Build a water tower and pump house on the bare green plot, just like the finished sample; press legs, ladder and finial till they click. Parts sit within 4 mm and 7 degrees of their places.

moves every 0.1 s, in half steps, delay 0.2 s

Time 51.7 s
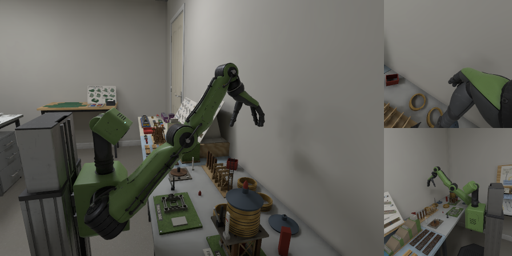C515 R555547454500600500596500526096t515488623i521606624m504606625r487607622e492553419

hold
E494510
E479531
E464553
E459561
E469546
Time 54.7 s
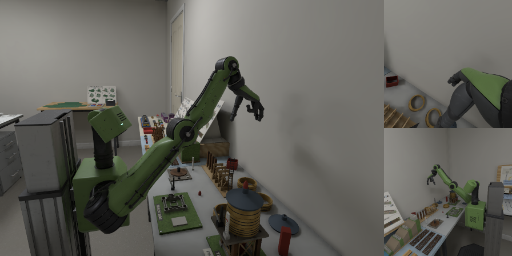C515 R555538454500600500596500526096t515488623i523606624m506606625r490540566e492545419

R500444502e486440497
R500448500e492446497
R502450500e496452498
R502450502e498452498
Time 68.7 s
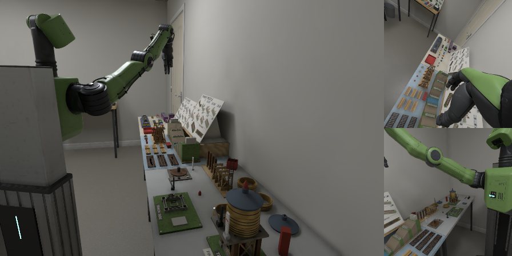C515 R460497582506597476499524597070t515504625i524589626m506589625r490540566e438487518

hold
R518508496499508503500 B500500500
R539516489499516507500
R561524483498524510500
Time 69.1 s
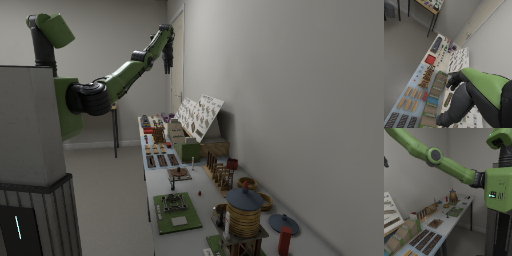C515 R461497582505597476501524597070t515504625i524589626m506589625r490540566e439488518

R575528476499530512500
R581532471499534512500
R581534471501536511500
R581536471500538509500
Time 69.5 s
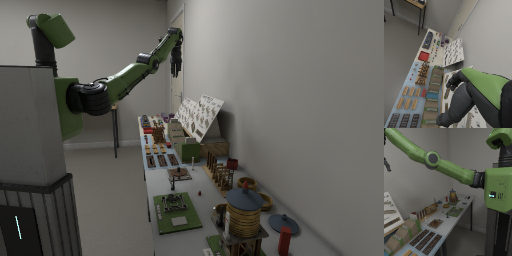C515 R476503577492596475519526595070t515504625i524589626m506589625r490540566e447491515

R579538470499538507500
R577538466501538506500
R576538464500538504500
R574536461500538504500
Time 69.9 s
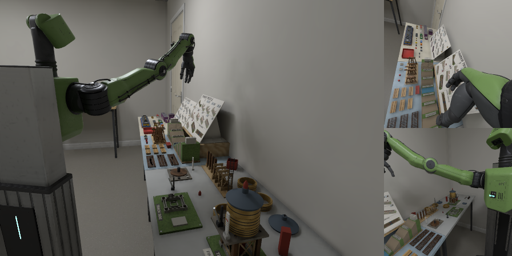C515 R492511571479596479543528586070t515504625i524589626m506589625r490540566e457499512

R572536460501538502500
R569534459500538500500
R568534457500538500500
R565536456499538498500
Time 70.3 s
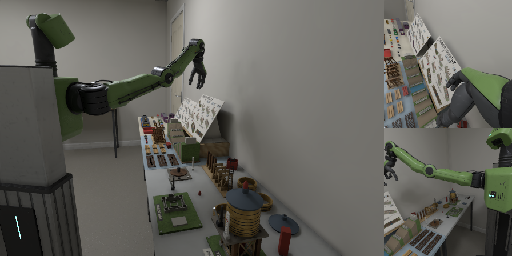C515 R508519563472595487565529571070t515504625i524589626m506589625r490540566e465508508

R563540455498538496500
R560544455498538496500
R558550455497538495500
R556558456496538496500
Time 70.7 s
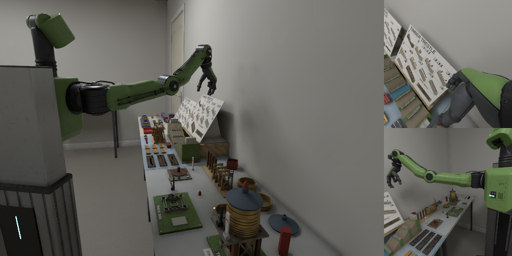C515 R523528552471596496584527546070t515504625i524589626m506589625r490540566e472517503

R555564457494538496500
R554568455493538495500
R555574453492538493500
R555578453492536493500
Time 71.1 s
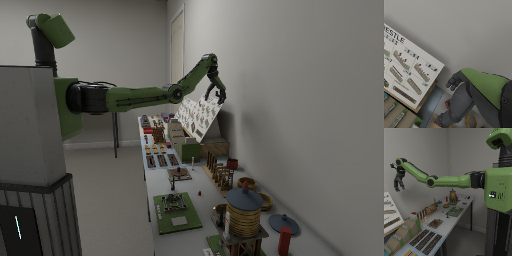C515 R534540544473596499594526523070t515504625i524589626m506589625r490540566e478527498

R554582451492536493500
R552586452492536493500
R548588454492534493500
R544592458493530490500
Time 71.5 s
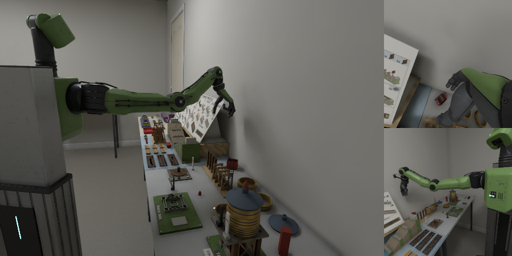C515 R546558534478598500597522496070t515504625i524589626m506589625r490540566e481536491

R539594463493528490500
R532598471494526487500
R528604475496522487500
R522606480496518484500
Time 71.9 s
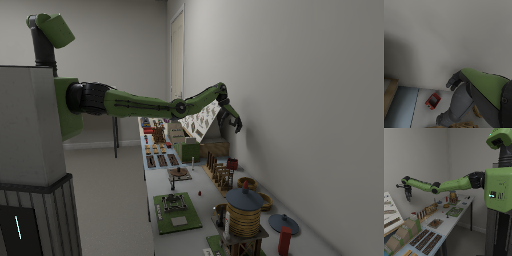C515 R555578526485599499595514474070t515504625i524589626m506589625r490540566e482544486

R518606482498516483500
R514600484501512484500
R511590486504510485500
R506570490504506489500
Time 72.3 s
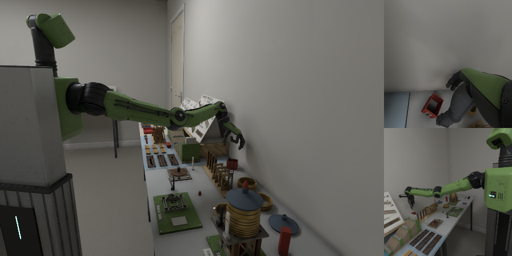C515 R559601522496600499593503463070t515504625i524589626m506589625r490540566e481554483

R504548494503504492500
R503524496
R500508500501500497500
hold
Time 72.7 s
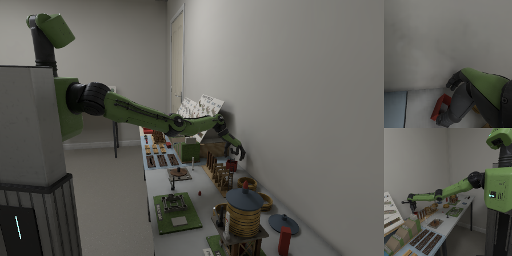C515 R561612520502600501591498459070t515504625i524589626m506589625r490540566e479559482

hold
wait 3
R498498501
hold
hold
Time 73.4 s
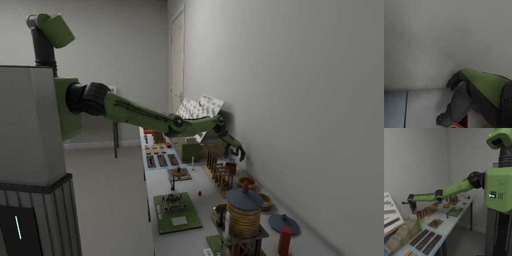C515 R561612520503600501591498460070t515504625i524589626m506589625r490540566e479559481

hold
R500486500
R500474500498500501500
R500466500
R500466500
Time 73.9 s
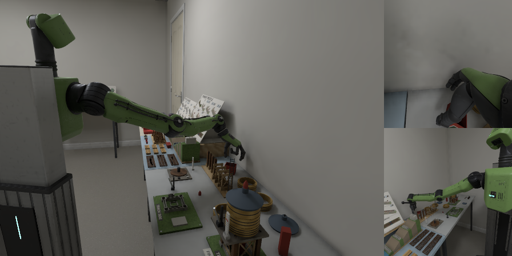C515 R561609521503600501591498460070t515504625i524589626m506589625r490540566e480559481

R499466498498502501500
R499470498
R497480495496500502500
R493496490493500504500
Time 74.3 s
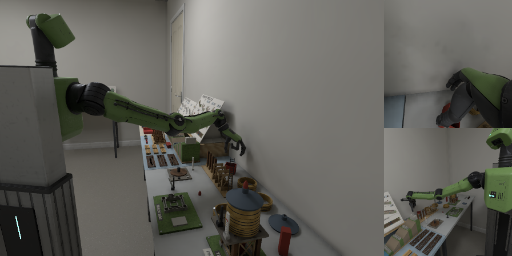C515 R561603520502600500591498459070t515504625i524589626m506589625r490540566e481557481

R488510481489498505500
R485522474484498508500
R482532464479496508500
R481540458478496509500
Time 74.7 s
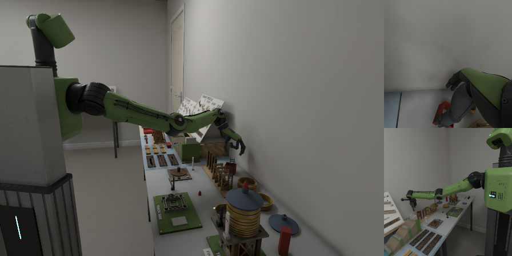C515 R559604516498600492592498460070t515504625i524589626m506589625r490540566e481558480

R486538462482498509500
R488528472488498508500
R493514486493500504500
R497504495
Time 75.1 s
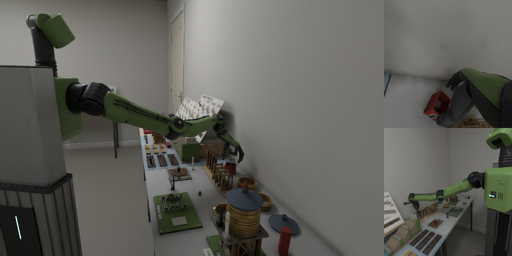C515 R555611508493598479593499462070t515504625i524589626m506589625r490540566e480561477

hold
hold
R500514500500498500500
R502528499
R499534498502498499500
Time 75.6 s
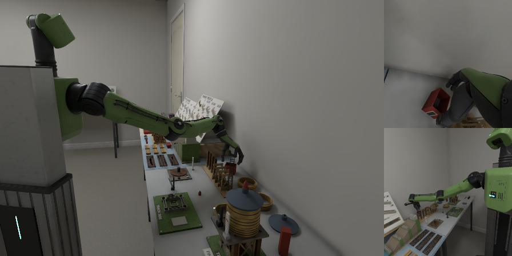C515 R555613508493597478593499462070t515504625i524589626m506589625r490540566e480562477

R500528500
R500516500
hold
hold
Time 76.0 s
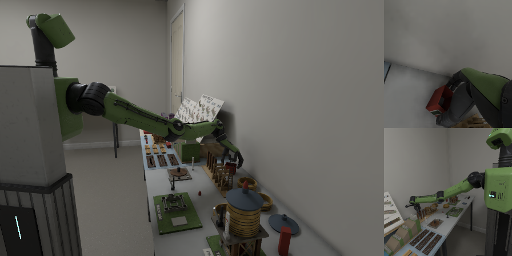C515 R555619507493598479593499463070t515504625i524589626m506589625r490540566e479563477

hold
Rt500504500i500496500m500495500
hold
Ri500496500m500495500
Rt500503500i500496500m500495500
Rt500503500i500496500m500495500
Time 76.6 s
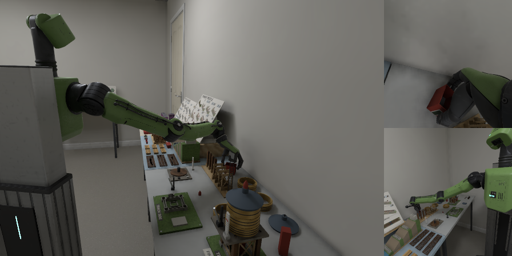C515 R555619507493598479593499463063t515507625i524585626m506585625r490540566e479563477

Rt500503500i500496500m500495500
Rt500504500i500496500m500495500
Rt500499500i500495500m500498500
Ri500495500m501500500
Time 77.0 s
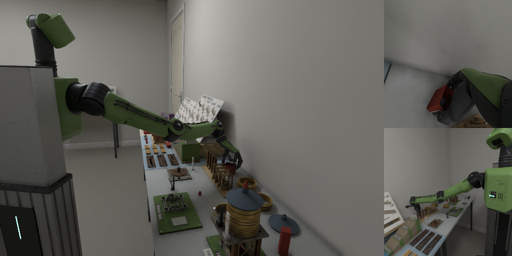C515 R555619507493598479593499463055t515510625i524581626m506579626r490540566e479563477

Rt500501500i500499500m500499500
Rt500508499i500499499m500496499r500500498
Rt501513499i500497499m500494498r500500497
Rr500500497
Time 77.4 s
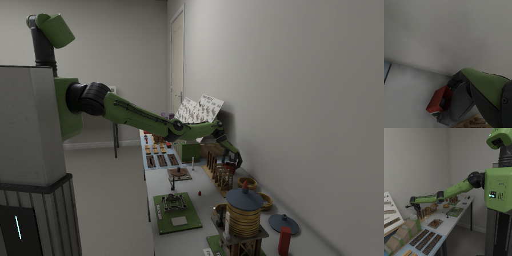C515 R555619507493598479593499463054t515509625i524578626m506578626r490540566e479563477

Ri499494500m500493499r500500497
Rt500511499r500500497
Rr500500497
hold
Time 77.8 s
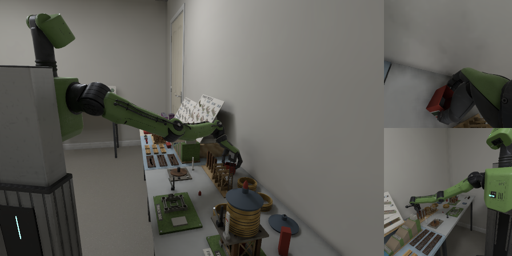C515 R555619507493598479593499463052t516511624i524578625m507577625r490540562e479563477

R498496501i500495499r500501497
R498488501e500488500
R500476500e500474500
R500462500m500494499r500501498e500462500
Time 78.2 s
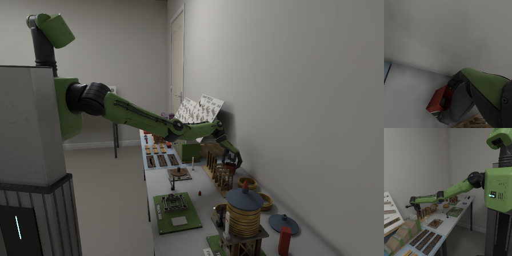C515 R555618508493598479593499463052t515511624i524577625m506577625r490541559e479563477

R499452498e500456500
R500444500e502452499
R500448500e500454500
R498452501e500454500
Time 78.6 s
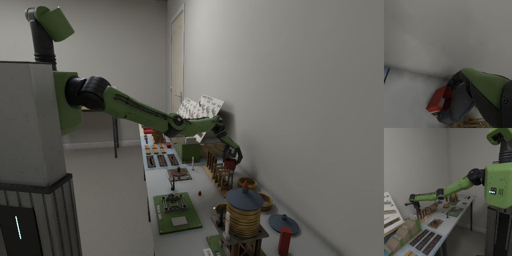C515 R555610507493598479593499463052t515511624i524577625m507577626r490542556e479554477

R498456501e500456500
R500456500e500456500
R499458498e500456500
R499454498e500456500
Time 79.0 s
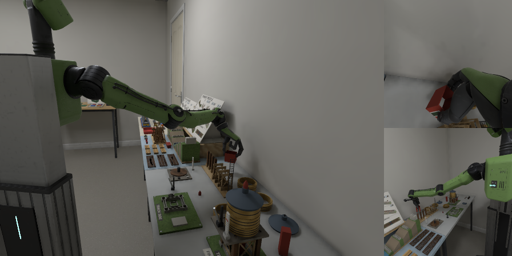C515 R555599508493598479593499463052t515511624i524577625m507577626r490542556e479544477

R500454500e500454500
R500454500e501454502
R498454501e500456500
R498454501e500456500
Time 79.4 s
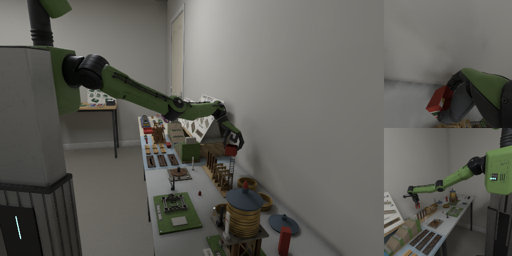C515 R555589507493598479593499463052t515511624i524577625m507577626r490542556e479534477

R500458500e500456500
R499466498e498460501
R498478501e498470501
R498490501e498486501
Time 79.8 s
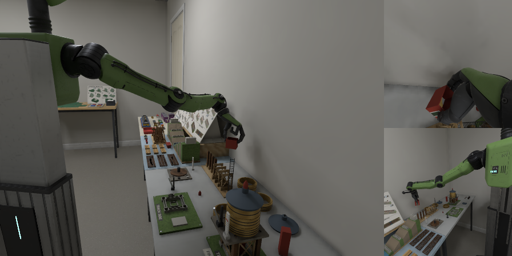C515 R555581508493598479593499463052t515511624i524577625m507577626r490542556e479525477

hold
hold
hold
hold
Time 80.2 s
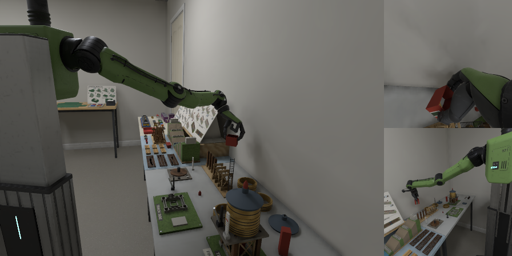C515 R555579508493598479593499463052t515511624i524577625m507577626r490542556e479523478

R493480508496494500500
R486462516493488499500
R476444523488480499500
R467432528486476498500
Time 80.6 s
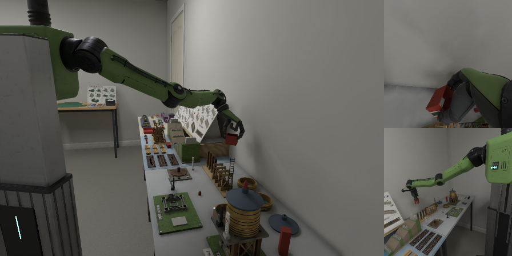C515 R554575509494597476595498467052t515511624i524577625m507577626r490542556e479524476

R458428532487472496500
R452432533487468496500
R447444533488466495500
R445456534490466494500
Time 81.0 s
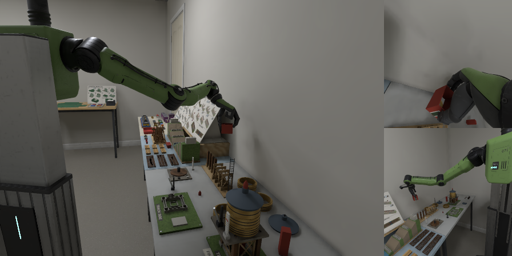C515 R546561515503594467599492488052t515511624i524577625m507577626r490542556e480526472

R446466531492466493500
R445472529493466495500
R446476527493468495500
R445476525495468494500
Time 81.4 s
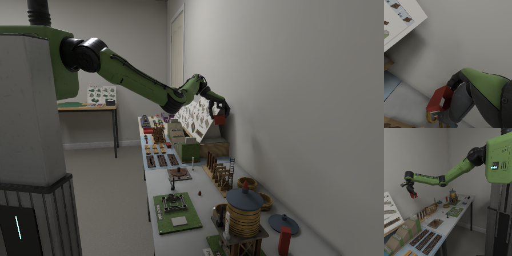C515 R535553522518591463598487514052t515511624i524577625m507577626r490542556e480529467

R451478522495470494500t501511499m499494498r500501499
R458480519495472494500
R468486516497480495500
R477490512499486498500
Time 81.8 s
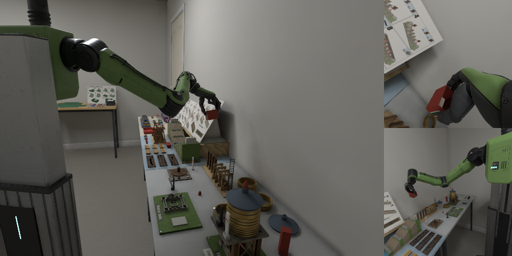C515 R525548526531588464592483536052t516510624i524577625m506577625r490543556e479531464

R487496506
R495498503500498500500
hold
hold
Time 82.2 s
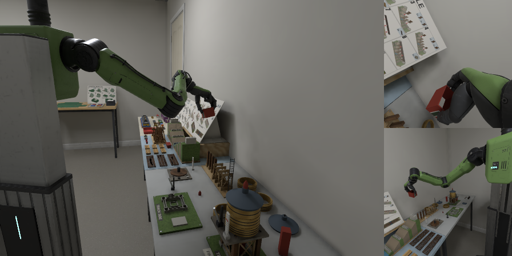C515 R522546528534588466589482542052t516510624i524577625m506577625r490543555e479531463

hold
R500500500 B500500494
B500500484
B500500472
R501500497 B500500462
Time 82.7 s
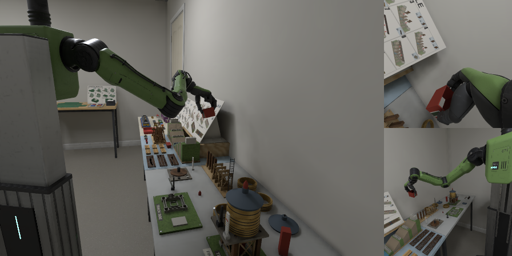C515 R524547525533588465590482540052t516510624i524577625m506577625r490543555e479531461

B500500451
R501500497 B500500442
B500500435
R500498497500500500500 B500500429
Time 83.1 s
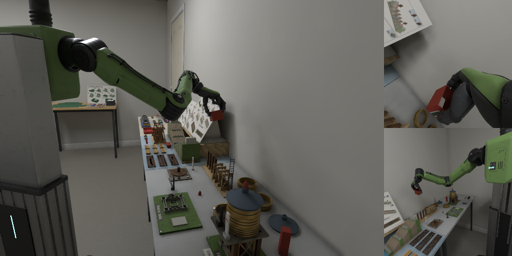C515 R534547502528588461594482528052t516510624i524577625m506577625r490543555e482531445

B500500424
B500500420
B500500419
R499500499500500500500 B500500419
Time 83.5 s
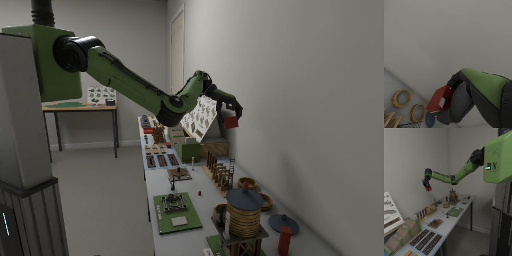C515 R545547463519588456598482506052t516510624i524577625m506577625r490543555e481531419

B500500421
B500500425
R499498502t499511500m500494499 B500500430
B500500436
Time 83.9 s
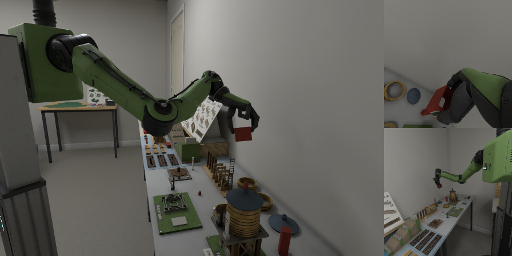C515 R546547420508588452597482483052t516510624i524577625m506577625r490543555e474531392

B500500445
B500500454
B500500464
B500500474
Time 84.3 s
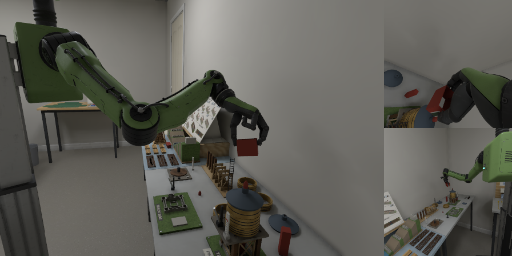C515 R541547389500588452593482467052t515510625i524577625m506577625r490543555e465531374

R499500504 B500500486
hold
R501498504t501512499
hold
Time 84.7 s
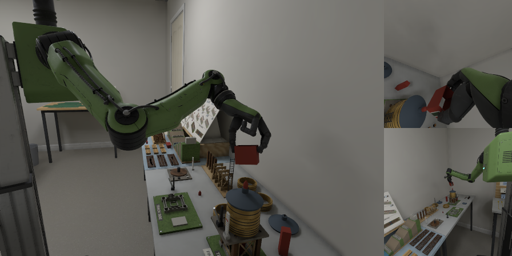C515 R538547380498588452591482462052t515510625i524577625m506577625r490543555e462531369

hold
hold
R488514511499496502500
R474530524499492504500
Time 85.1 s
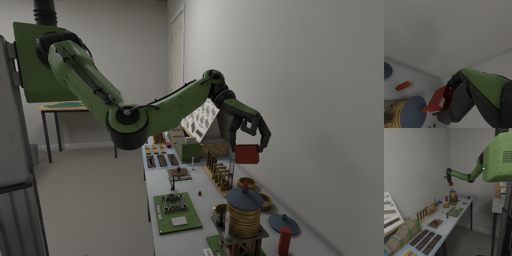C515 R539546381498588452591482463051t515510625i524577625m506577625r490543555e462531369

R460548537500486506500
R453558541500482508500
R446570543502480509500
R444576542504478509500
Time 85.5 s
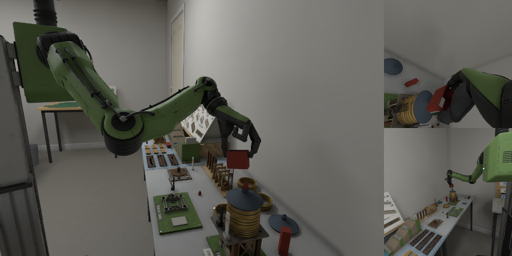C515 R531556388499587452595486472051t515510625i524577625m506577625r490543555e457537369

R445582540505478510500
R444584536506478508500
R445586532508476509500
R446584528509476507500
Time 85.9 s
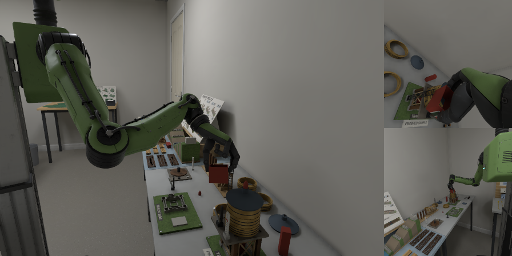C515 R520573396501589454599492487051t515510625i524577625m506577625r490543555e446544366

R445586526510474507500
R441586525513474506500
R440586522515474506500
R440584520517476507500
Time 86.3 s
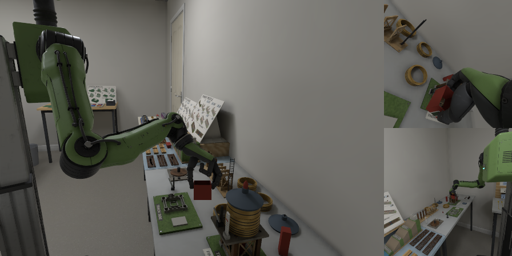C515 R508591401504592461600498506051t515510625i524577625m506577625r490543555e433548361

R443578517517476505500
R450568515515478504500
R459552511512484503500
R471536508510490503500
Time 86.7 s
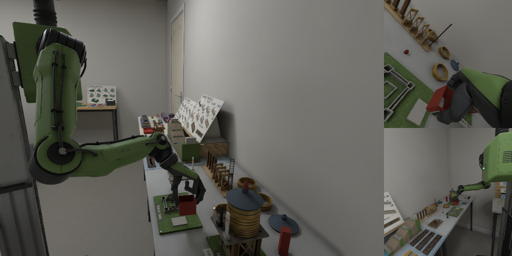C515 R496607405507596473597500523051t515510625i524577625m506577625r490543555e421549357

R484520506506494502500
hold
hold
hold
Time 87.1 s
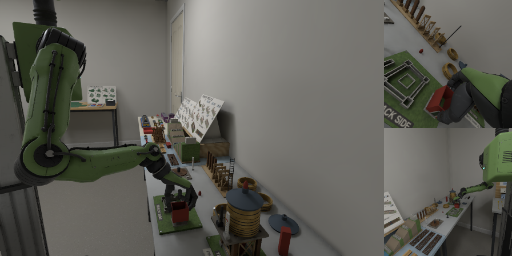C515 R493612406507597477596500528051t515510625i524577625m506577625r490543555e417549356

hold
R500506500
R500514500499498502500
R500516500
R500514500
R500512500
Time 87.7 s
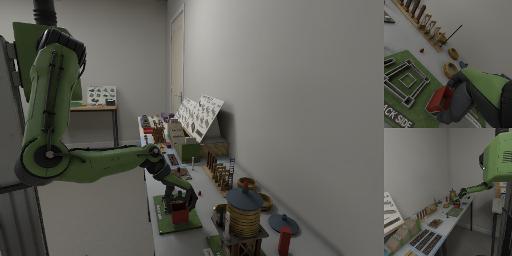C515 R492614406507597477596500529051t515510625i524577625m506577625r490543555e416551357

R500512500
R500508500500500500500
R500502500
hold
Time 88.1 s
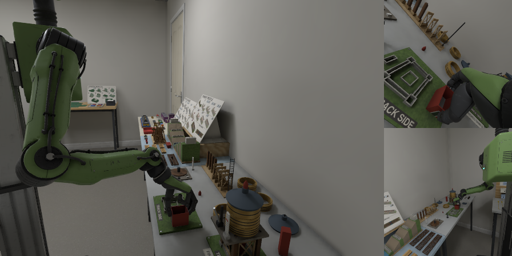C515 R493617406506597477596501529052t515510625i524577625m506577625r490543555e416551358

hold
Rt500509499i499497500m500496499
Rt500503500i500499500m500499500
Rt500499500i500501500m500501500
Rt500498500i500502500m500502500
Rt500497500i500503500m500503500
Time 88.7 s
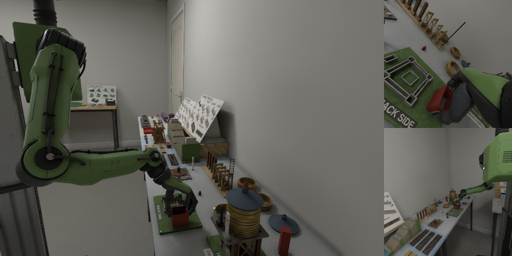C515 R493617406506597477596501529054t515509625i523578625m506578625r490543555e416551358

Rt500496500i500504500m500504500
Ri500507500m500508500r500498504
Rt500499500r500499505
Rt500501500m500504500r500500506
